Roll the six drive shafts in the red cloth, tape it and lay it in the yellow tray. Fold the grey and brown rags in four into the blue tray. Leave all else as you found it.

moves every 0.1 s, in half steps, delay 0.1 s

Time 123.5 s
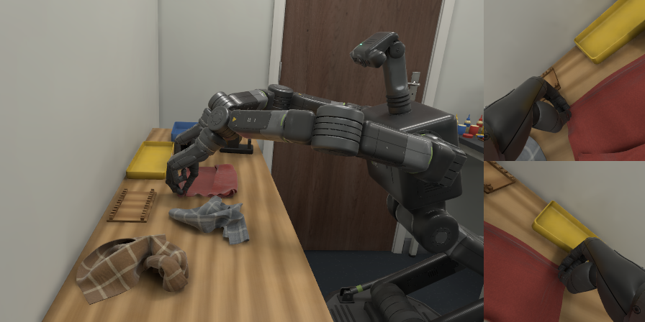C518 R461606544497600499400497494000t513543622i517554625m502549622r490543556l478542551e538559607 L466606492498600500600502506000t516459622i518445625m505450622r490457556l478458551e553548444

hold
R501498504 L504498499t502471485e499496504
R503492505 L504494499
R505486505 L506486499
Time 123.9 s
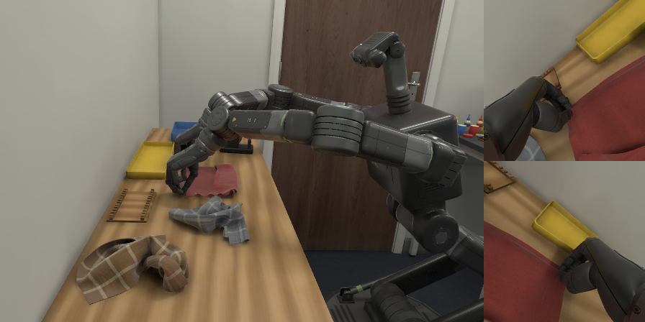C518 R462606544498600500400497494000t513543622i517554625m502549622r490543556l478542551e538559607 L466606492498600500600502507000t518458622i522446626m505451622r490457556l478458551e553547444

R508480503 L509480498m500509495
R510476502500500502500 L511478498500500502500
R514478503501500504500 L513480496499500504500i497520491
R513480504501500506500 L514480499499500506500
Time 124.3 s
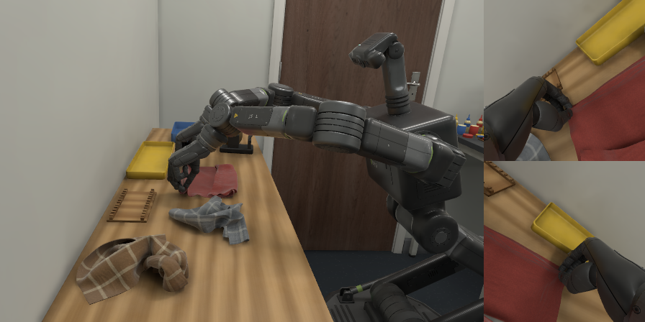C518 R463603544497600499400497494000t513543622i517554625m502549622r490543556l478542551e538558608 L467603492497600500600503506000t518458622i523445626m504452622r490457556l478458551e554545443

R513482504501500506500 L514482499499500506500i497520491
R511484504 L513486498499500504500
R508488503499500504500 L509490496499500504500
L505494497
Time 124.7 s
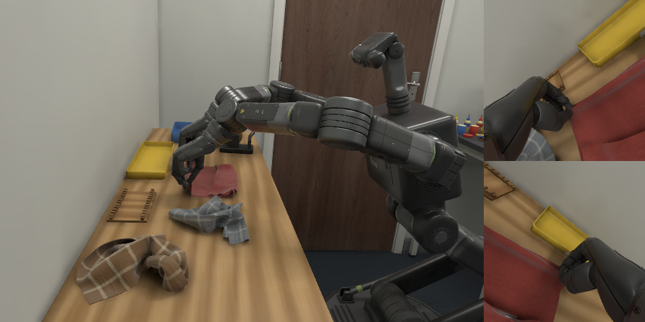C518 R465600544494600500400494494000t513542622i517554625m502549622r490543556l478542551e540556611 L469600492494600500600506506000t519457622i524445626m504453621r490457556l478458551e556543441

L502496498t500472485i494520491
R502498502
hold
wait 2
R506494503 L507494497
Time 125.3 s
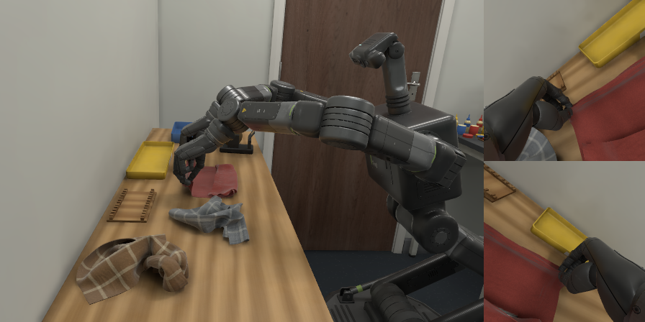C518 R465599544492600499400492494000t513542622i517554625m502549622r490543556l478542551e540556611 L470599492492600500600508506000t519456622i523444626m504455620r490457556l478458551e557543440

R510488502502500502500 L511488498500500502500
R518478503501500506500 L519480497501500506500
R524472504501500508500 L525472498501498508500e514482488
R530468503499502508500 L531468498499498508500e519476487
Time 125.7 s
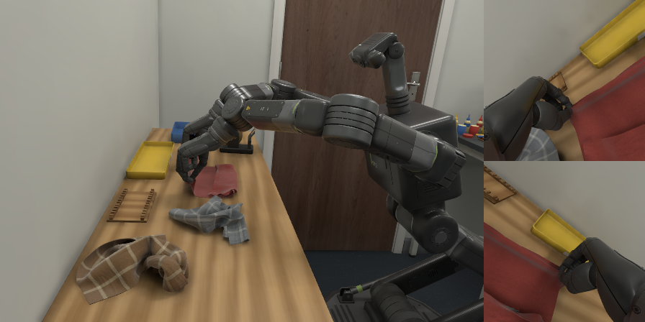C518 R468597544490599499401490494000t513542622i517554625m502549622r490543556l478542551e540555613 L472597492490599500599510506000t519456622i523444626m504455620r490457556l478458551e558541439

R532468504501502508500 L533470498499500508500
R536474505501500508500 L537474499501500508500
R538478505500500510500 L539478499500500510500m500506497
R542480506500500510500 L541480499498500510500
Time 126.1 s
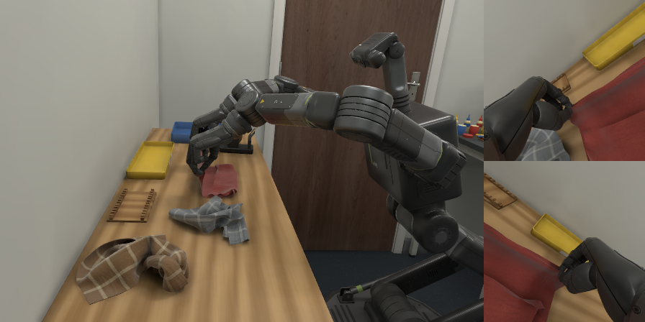C518 R474591545484599499401484495000t513542622i517554625m502549622r490543556l478542551e543552617 L478591493484599500598516506000t519456622i523444626m505455620r490457556l478458551e563537435

R544482504500500510500 L543482500498500510500i496522490
R542484504500500510500 L543486500500500510500t499472485e519486485
R542488504500500510500 L543490500500500510500e519488483
R544496506501500508500 L545496500498500510500
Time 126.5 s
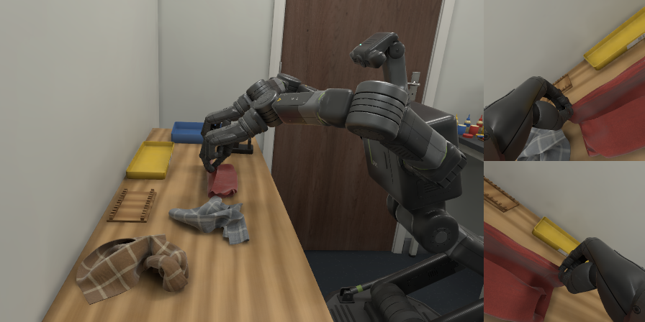C518 R482588545476597498403476494000t513542622i517554625m502549622r490543556l478542551e545550621 L486588493476597499597524506000t521456622i522444626m507454621r490457556l478458551e567534431

R544504506501502508500 L545502500499498508500
R544508506500502510500 L545506500500500510500i496523491
R544508504500500510500 L543508500500500510500
R542512504500500510500 L541512499498500510500t499471484m498508495
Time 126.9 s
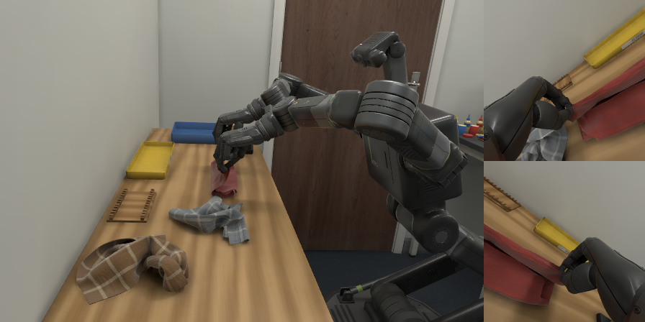C518 R491589546469595498405469495000t513542622i517554625m502549622r490543556l478542551e547550625 L495589493469595499595531506000t522456622i525445627m507456621r490457556l478458551e570533427

R538514503499500508500 L538514501499498508500m499506497e506500491
R532518504499500508500 L535518500501500508500
R528520503501500508500 L528520501501500508500
R526522503501500506500 L525524498499500506500
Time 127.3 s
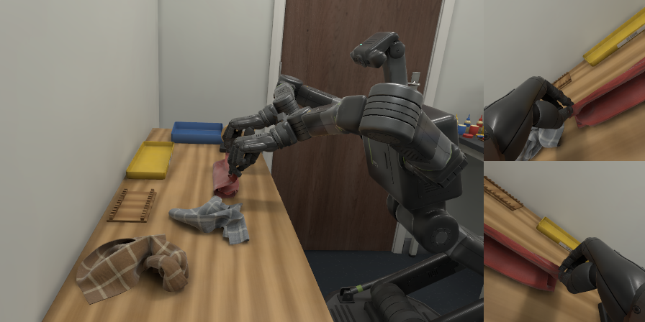C518 R497593546463593497407463495000t513542622i517554625m502549622r490543556l478542551e548552627 L502593494463593499593537506000t522453622i527445627m505462617r490457556l478458551e572534425

R524524502501500506500 L522524500499500506500
R520524504501502506500e498506502 L520524500499500506500
R516522503 L518524499499498506500
R512520502499500504500 L514522499
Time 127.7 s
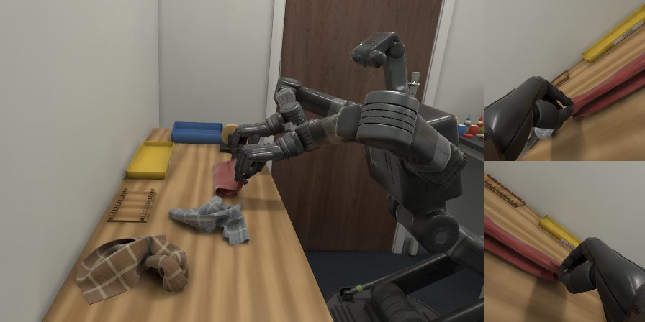C518 R502598546459591498409459495000t514542622i517554625m502549622r490543556l478542551e548554628 L506598494459591498591541505000t521453622i527445627m505463617r490457556l478458551e570537424

R510520502 L510520500500500502500
R508514503500500502500 L506514499
R506508501 L504508499
R504504503
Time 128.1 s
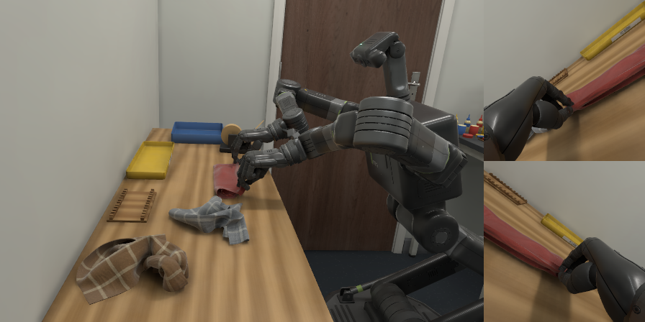C518 R503602546458591497410458495000t514542622i517554625m502549622r490543556l478542551e547556628 L507601494458591498590542505000t521453622i527445627m505463617r490457556l478458551e569540424

hold
hold
hold
hold
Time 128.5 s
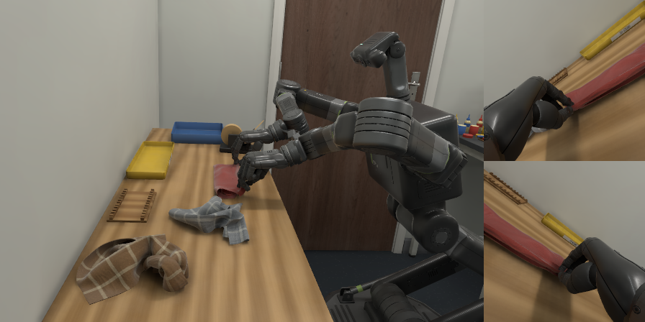C518 R503602546458591497410458495000t514542622i517554625m502549622r490543556l478542551e547557628 L508602494458591498590542505000t521453622i527445627m505463617r490457556l478458551e569540424

hold
R502498500 L504500499
R506498501 L506502499e500496502
R510500502 L509502498
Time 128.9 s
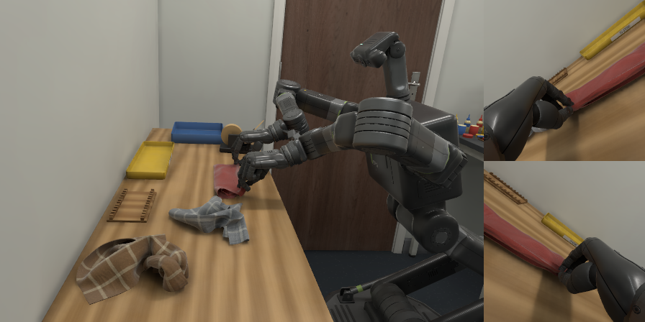C518 R503602546458591497410458495000t514542622i517554625m502549622r490543556l478542551e547557628 L508602494458591498590542505000t521453622i527445627m505463617r490457556l478458551e569540424

R511502504 L510502500
R509502504 L508502499
R506502503 L506500499
R504500503
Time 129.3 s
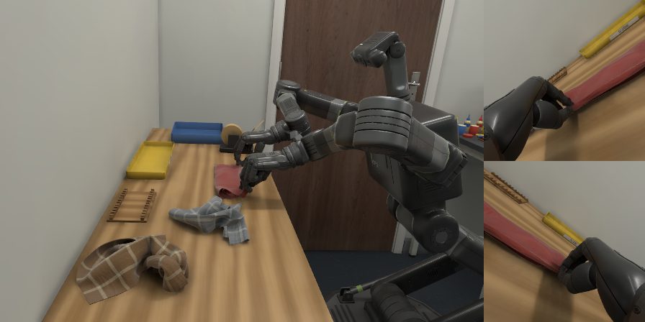C518 R505603546458591497410458495000t514542622i517554625m502549622r490543556l478542551e547557628 L509603494458591498590542505000t521453622i527445627m505463617r490457556l478458551e569540425

L504498499
hold
hold
hold
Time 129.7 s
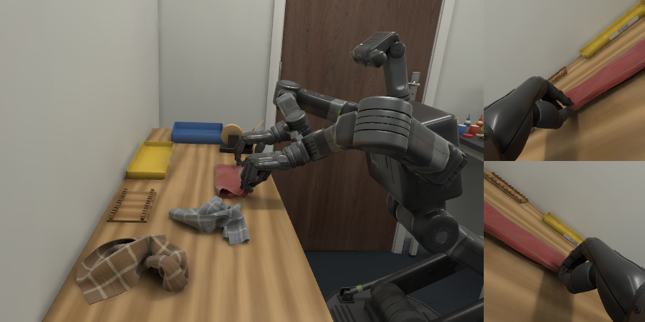C518 R505603546458591497410458495000t514542622i517554625m502549622r490543556l478542551e547557628 L510603494458591498590542505000t521453622i527445627m505463617r490457556l478458551e569540425

hold
hold
hold
hold
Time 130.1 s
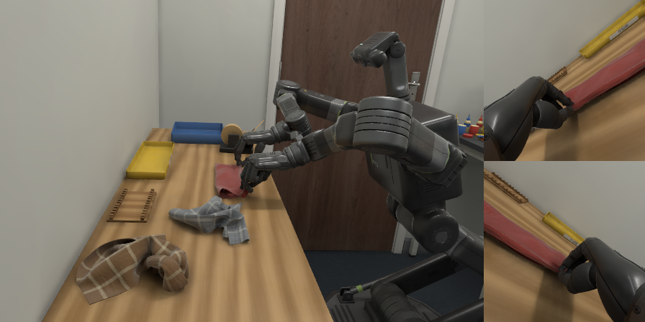C518 R505603546458591497410458495000t514542622i517554625m502549622r490543556l478542551e547557628 L510603494458591498591542505000t521453622i527445627m505463617r490457556l478458551e569540425

Rt505521490i503486494m503493496r500500501l501499501 Lt497479489i493518492m500495502r500501501l500501501
R502498502t503504498i505500499m503504500r500500503l500499501 Lt495499498i496504497m500483506r500502504l500500503
Rt501487502i504512501m503517503r500499506l501497505 L502498498t494517502i498489500m501476507r500502508l501502507
Rt499482502i502516500m501519502r500498506l500498505 Lt494523503i496487499m501475506r500501505l500501504
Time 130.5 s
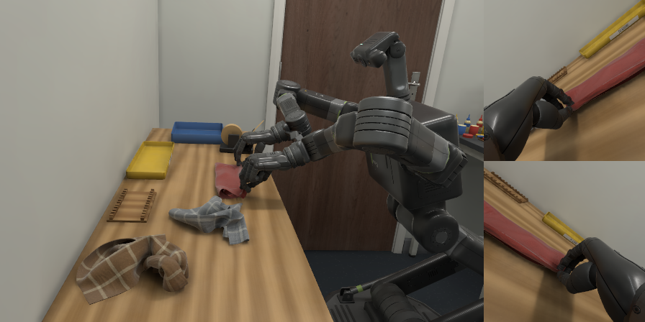C518 R505603547458591497410458495000t516542622i522555625m505552623r490543558l478541552e547557628 L510603494458591498591542505000t519453621i527443627m505453621r490458559l478459553e569540425

Rt498480502i502515500m501518502 Lt496526503i497485498m501482503
Rt499490501i501507500m501508500r500500502l500500502 Lt499512501i498493498r500500502l500500502
Rt500497500m500502500r500500502l501500502 Lt500503500i499498499
Rm500499500r500500502
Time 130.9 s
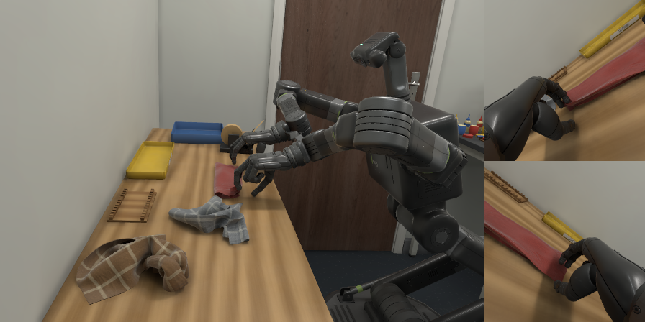C518 R505603547458591497410458495032t515523624i524570625m506571625r490541563l478539557e547557628 L510603494458591498591542506032t515478624i523430625m506431625r490459564l478460557e569540424

R504496499t500501500i500499500l501500502 Li500501501r500500502
Rr500500501 L504496501l501501501
R506496499r500499501 L506496501r500501501
R506496501 L506496501
R506496501r500499501 L506496501
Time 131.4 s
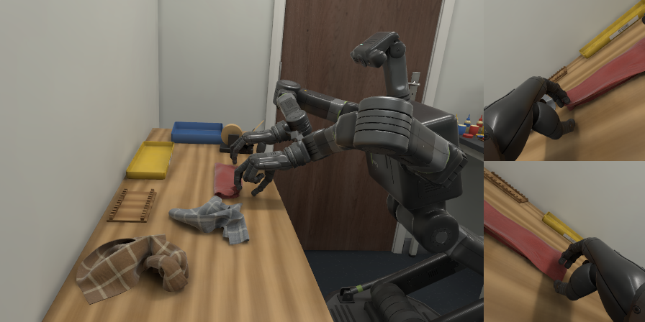C518 R506603547458591497410458495030t515524624i524569625m506570625r490541565l479539559e547557628 L510603494458591498591542505030t515476624i523431626m506430625r490459566l479461559e569540424

R504496501 L506496501
R504496501
hold
R504498501
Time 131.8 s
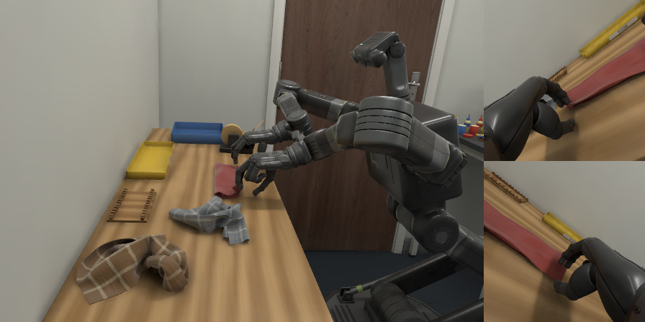C518 R507603547458591497410458495030t515524624i524569625m506570625r490540566l479539559e547557628 L511603494458591498591542505030t515476624i523431626m506430625r490460566l479461559e569540424

hold
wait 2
L504498501
hold
hold
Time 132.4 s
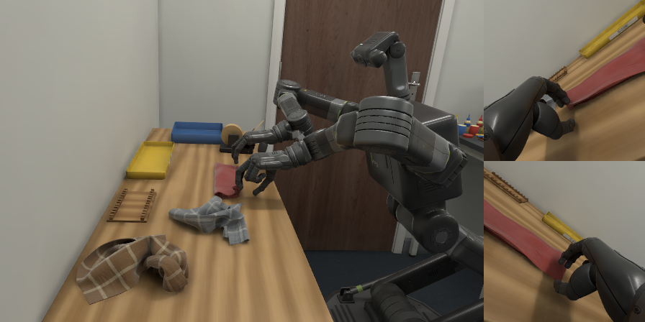C518 R507603547458591497410458495030t515524624i524569625m506570625r490540566l479539559e547557628 L511603494458591498591542505030t515476624i523431626m506430625r490460566l479461559e569540424

hold
R504494499 L504494499
R510490500500500498500 L508492499500500498500
R516486501501500496500 L516486501501500496500
R520482502501500494500 L520482502501500494500
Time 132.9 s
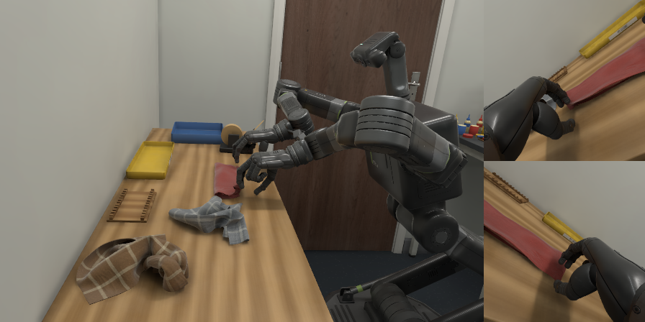C518 R508602547459591497409459495030t515524624i524569625m506570625r490540566l479539559e548556628 L512602494459591498591541506030t515476624i523431626m506430625r490460566l479461559e569539424

R517476505501500492500 L518474501499500492500
R513470508500500488500 L512468500500500488500e519476497
R504462511501500486500 L506462501501500486500e523468498
R499458514501500484500 L502458500501500484500
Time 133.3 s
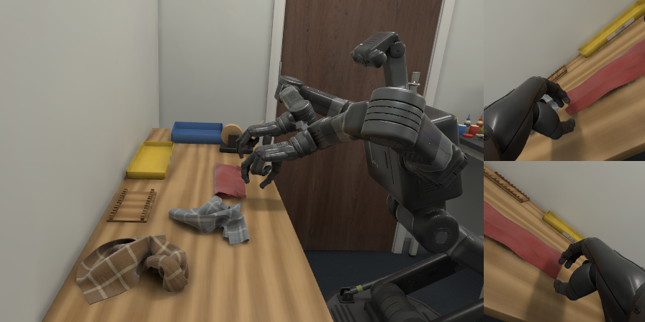C518 R511597548465594498406465495030t515524624i524569625m506570625r490540566l479539559e549553629 L515597494465594498594535506030t515476624i523431626m506430625r490460566l479461559e572536423

R500462512501500486500 L500462500501500486500
R501472508500500490500 L502472500500500490500
R501484504 L502486500501500496500
hold
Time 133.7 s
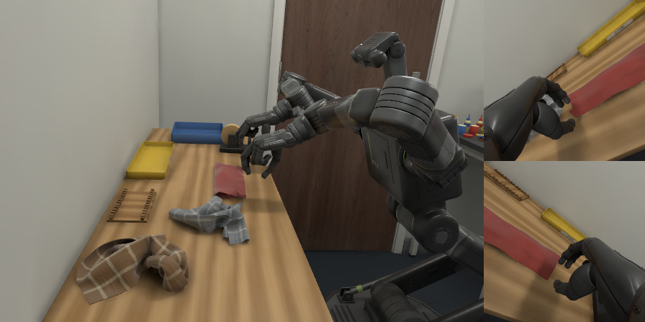C518 R511590550473596498404473495030t515524624i524569625m506570625r490540566l479539559e552549632 L516590495474596499596526506030t515476624i523431626m506430625r490460566l479461559e576531423

hold
hold
R502498500 L502498502
R499498504 L499498504 B499502500
R497498508 L497498508 B498504500
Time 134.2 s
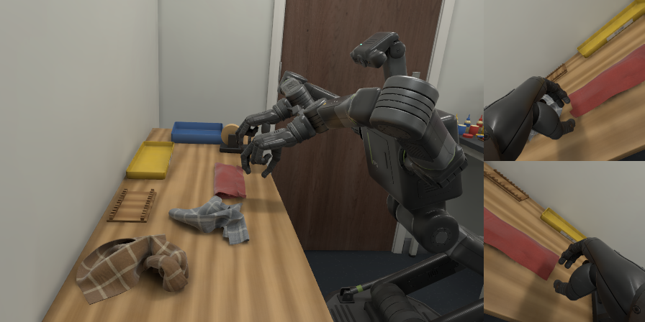C518 R511590550473596498404473495030t515524624i524569625m506570625r490540566l479539559e552549632 L515590495474596499596526506030t515476624i523431626m506430625r490460566l479461559e576531423

R496498509 L496498509 B498506500
R496498511 L496496513 B497507500
R493498517 L493498517 B496509500
R490498523 L490498521 B495511500
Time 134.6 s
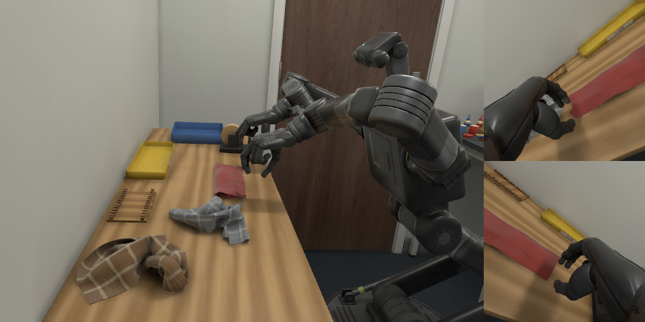C518 R511590550474596498404473495030t515524624i524569625m506570625r490540566l479539559e555550632 L515590495474596499596526506030t515476624i523431626m506430625r490460566l479461559e576530423

R490498523 L490498523 B495512500
R487498524 L487498524 B494513500
R487498526 L487498526 B494513500
R487498528 L489498526e482494531 B494514500
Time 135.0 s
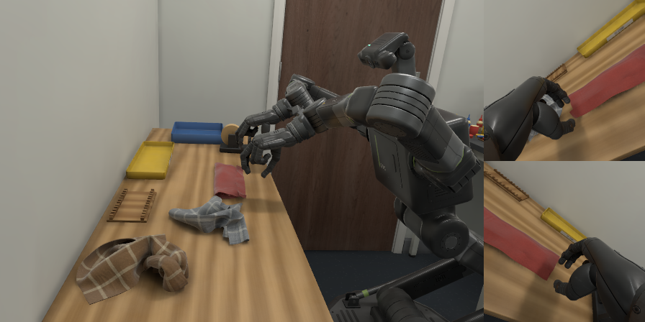C518 R511590551474596498404474495030t515524624i524569625m506570625r490540566l479539559e560552631 L515590495474596499596526506030t515476624i523431626m506430625r490460566l479461559e574530423

R487498528 L487498528e484492532 B494515500
R486498530 L487498528 B493515499
R487496526 L487498526 B493514500
R487496526 L487496528 B494514500
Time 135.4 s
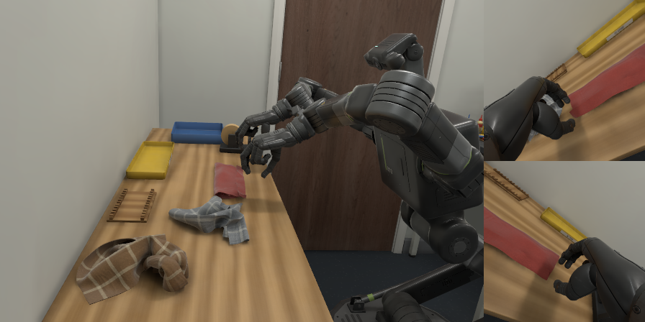C518 R511590551474596498404474495030t515524624i524569625m506570625r490540566l479539559e567554630 L515590495474596499596526506030t515476624i523431626m506430625r490460566l479461559e574529423

R487498526 L487498526 B494514500
R487498524e516500513 L487498524 B494513500
R490496523 L490496521 B495512500
R492494519 L492496521 B496510500
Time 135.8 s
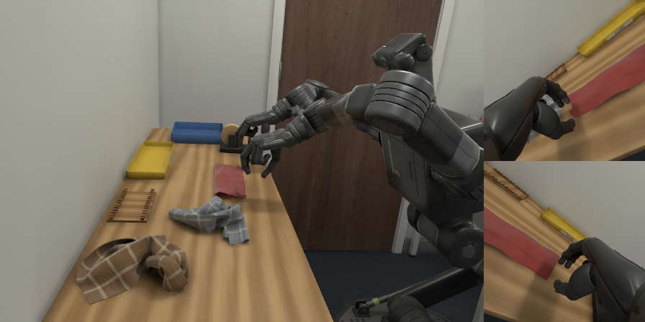C518 R511590550474596498404474495030t515524624i524569625m506570625r490540566l479539559e574555628 L515590495474596499596526506030t515476624i523431626m506430625r490460566l479461559e574529423

R493502517 L493502517 B496509500
R494500513 L493498515 B497507500
R496496509 L496496509 B498506500
R499496506 L499496506
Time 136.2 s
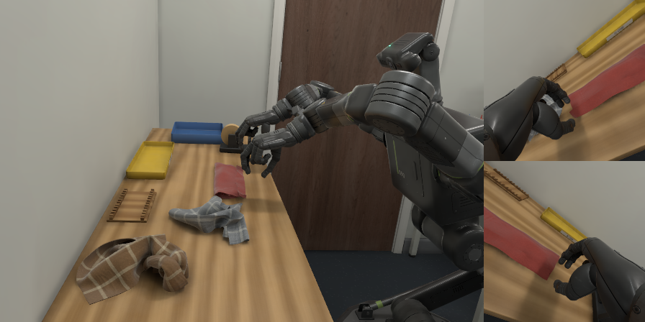C518 R511590551474596498404473495030t515524624i524569625m506570625r490540566l479539559e578556626 L515590495474596499596526506030t515476624i523431626m506430625r490460566l479461559e574529423

L500498502 B499502500
hold
hold
R502496498
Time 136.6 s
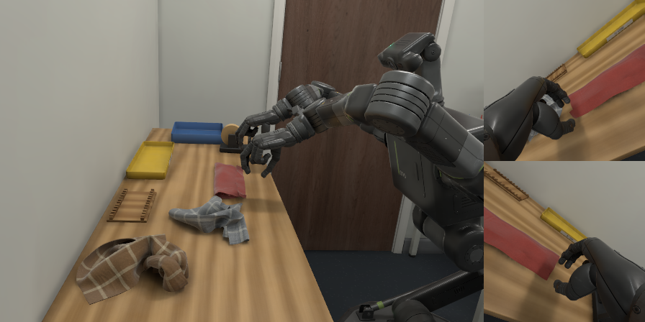C518 R511590551474596498404473495030t515524624i524569625m506570625r490540566l479539559e579556626 L515590495474596499596526506030t515476624i523431626m506430625r490460566l479461559e574529423

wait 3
Lt508496501i501493500m500498501
Lt533481496i502477500m500483504r500502508l500501503
Lt549461482i503447488m500451500r497484541l499499519
Lt543445465i502438475m499433487r493437553l491471543
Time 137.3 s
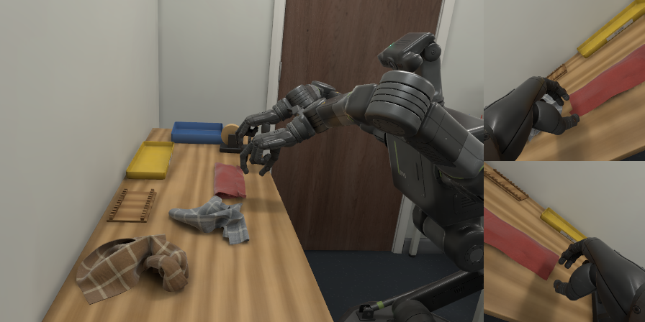C518 R511590551473596498404473495030t515524624i524569625m506570625r490540566l479539559e579556626 L515590495474596499596526506034t536467624i525416626m506420628r490462571l479462561e574529423

Lt514440456i501455476m498438475r493404528l482428532
Lt492454465i500480486m498464477r495410491l482423509
Lt487475481i500491492m499485487l487448487
Lt490491494i500495494m500494494l498482488
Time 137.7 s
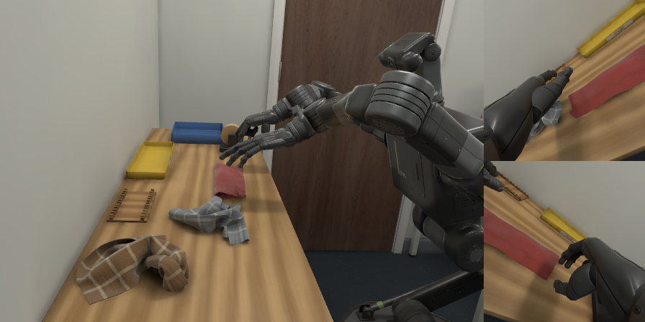C518 R511590551473596498404473495030t515524624i524569625m506570625r490540566l479539559e579556626 L515590495474596499596526506030t563401577i526361602m505351606r483365606l461391597e574529423

Lt495498499m500497497r500495495l500492493
R505494507500500502500 L505502507t497499500i500500499l500494494
R509488520 L509506518500500502500i500501500
R515478539501502506500 L516512537499500506500i501497496
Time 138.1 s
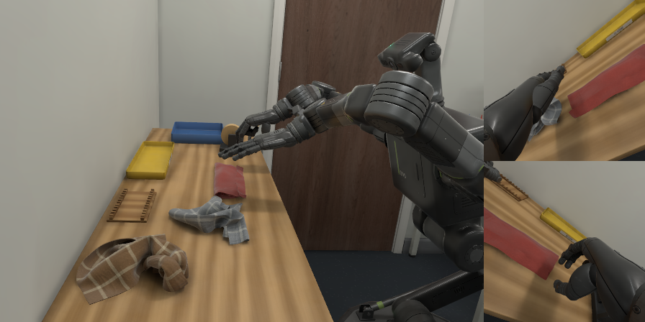C518 R511590552473596498404473495030t515524624i524569625m506570625r490540566l479539559e580556626 L516591496473596499596527506028t555396575i526360601m505347602r482355597l460378586e574529423

R522470559500504510500 L522520555499500508500
R525466574500504512500 L526526568501500508500e477504569
R526462580500502512500 L527528572501500508500i500497496
R526460580500502512500 L528528570498500510500
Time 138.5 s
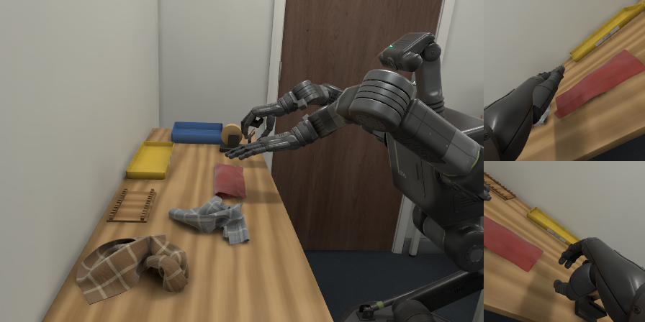C518 R515584565466594499406466497030t515524624i524569625m506570625r490540566l479539559e591559634 L519595508468595498595532506028t555396575i527359600m505347602r483355597l460377585e570530434

R525464574500504512500 L528528568499500508500i500501500
R522470559502502511500 L522522555501500506500i500497496
R515478541501502508500 L516516537501500504500
R509488520 L509506518
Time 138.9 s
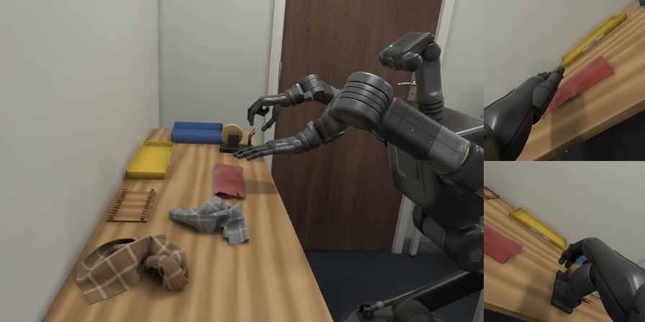C518 R519577579459591499409459498030t515524624i524569625m506570625r490540566l479539559e606564641 L524601521463593498593537506027t555396575i526361602m505347602r483355597l460377585e566533449

R505494505 Le495510505
hold
hold
Li500501500
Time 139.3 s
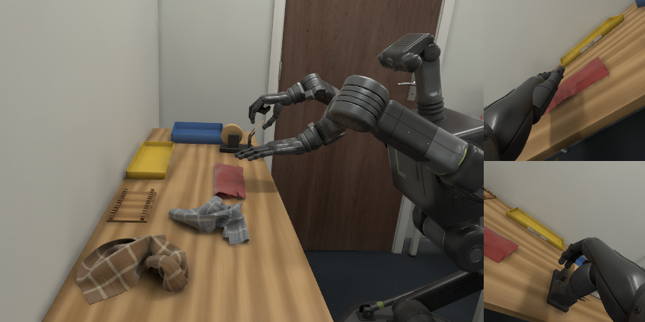C518 R519577581458591499409458499030t515524624i524569625m506570625r490540566l479539559e609566642 L524602523463593498593537506028t555396575i526359601m505347602r483355597l460377585e565535452

Li501497496
hold
hold
hold
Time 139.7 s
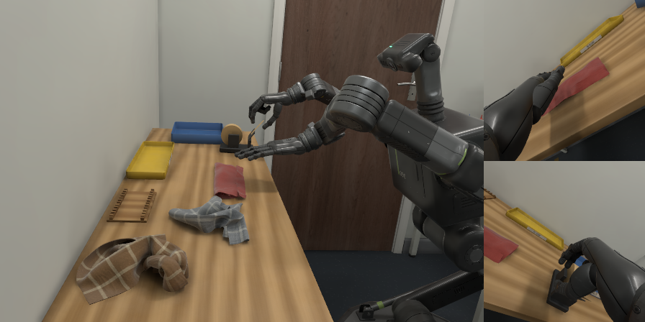C518 R520577581458591499409458499030t515524624i524569625m506570625r490540566l479539559e609566642 L524602523463593498593537506028t555396575i527360601m505347602r483355597l460377585e565535452

R503496496 L499500496501500494500i500501500
L495502495504502487500i500497496
L489506492508502479500
L487508492509502473500
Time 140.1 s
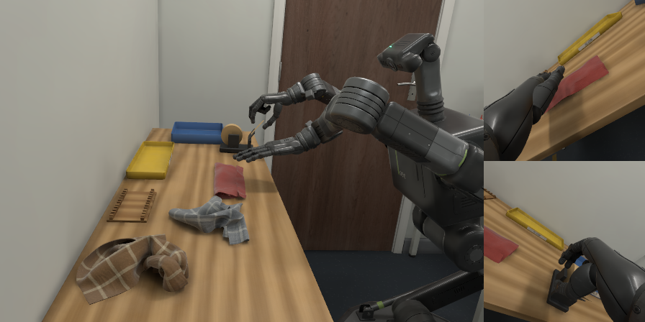C518 R520577581458591499409458499030t515524624i524569625m506570625r490540566l479539559e609566642 L524602522469595500595531506027t555396575i526361602m505347602r483355597l460377585e564535450

L487508492509500471500
L489512492509500473500
L493516495505502483500i500501500
L501522496502502490500i500497496e496510499
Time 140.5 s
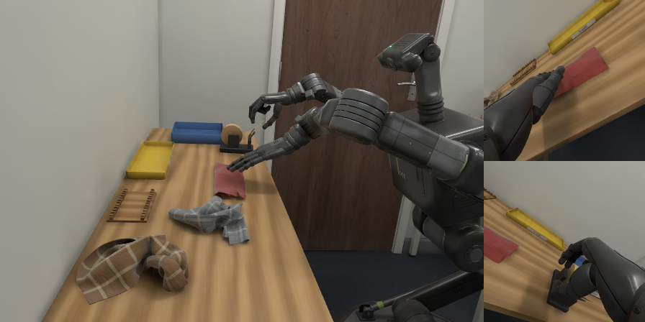C518 R520577581458591499409458499030t515524624i524569625m506570625r490540566l479539559e609566642 L522605521488599506599512507028t555396575i526359600m505347602r483355597l460377585e563540443

L506520499e497506504
L510516500
L518510499
L523504498
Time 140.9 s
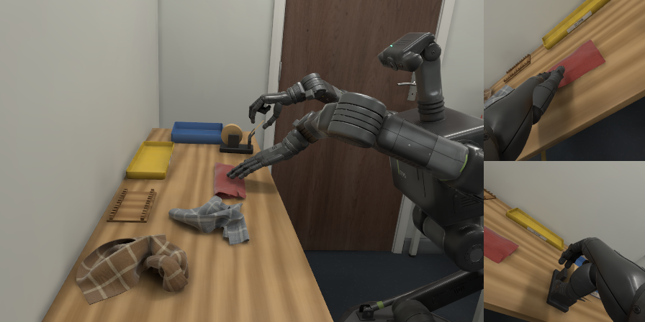C518 R520577581458591499409458499030t515524624i524569625m506570625r490540566l479539559e609565642 L523610521491599506599509506028t555396575i526359600m505347602r483355597l460377585e562542443

L524498500i500501500
L524498500i501497497
L524500500
L522504500
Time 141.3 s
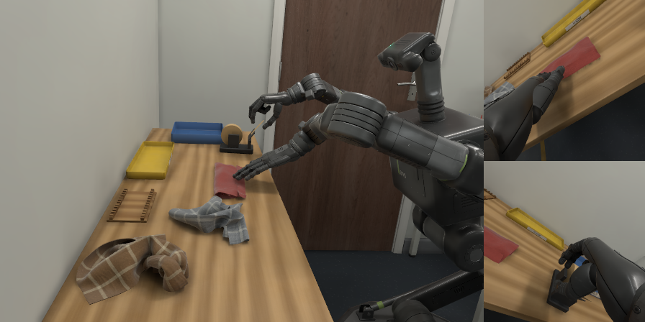C518 R520577581458591499409458499030t515524624i524569625m506570625r490540566l479539559e609565642 L528610522490599506599509506028t555396575i526360601m505347602r483355597l460377585e562542443

L522506500i500500499
L522508500i500500499
L522506500
L520506500i500497496e501496508
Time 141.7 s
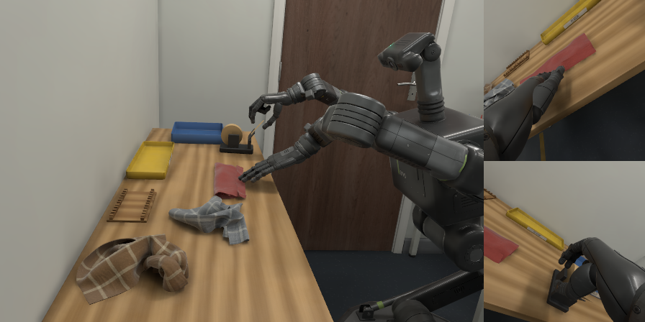C518 R520577581458591499409458499030t515524624i524569625m506570625r490540566l479539559e609565642 L532612522490599506599509506028t555396575i527360601m505347602r483355597l460377585e562542444

L520506500
L522504500
L522500500
L522498500
